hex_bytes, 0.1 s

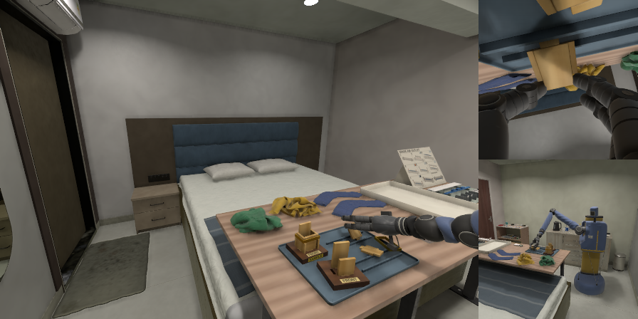R 491 454 754, -39 42 82, -92 -26 -30, 41, tips 0 -27 176, 15 28 180, -15 44 178. Base. Head -32 13. Camera 525, 0 22 98, 100 1 0

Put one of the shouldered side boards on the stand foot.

7F280C7DE84C91A810D38800800800800800800800800800800800800800800
